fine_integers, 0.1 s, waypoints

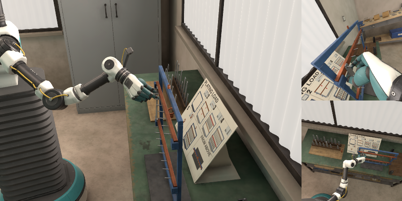R 587 -657 1089, 81 -22 -54, -25 -97 1, 15, tips 15 26 124, 15 69 126, 6 44 67, -10 41 60, -22 40 55. Base. Camera 198 -1678 1681, 29 82 -49, 94 -35 -3
58721,-65663,108899,26308,-3295,14253,1517,1539,2624,12442,1526,6882,12598,636,4401,6727,-965,4120,6009,-2162,4019,5455,0,0,0

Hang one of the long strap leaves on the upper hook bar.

58740,-65625,108941,26259,-3366,14118,1988,1582,2217,12450,1511,6935,12603,637,4405,6892,-966,4124,6171,-2157,3922,5819,-108,-40,1
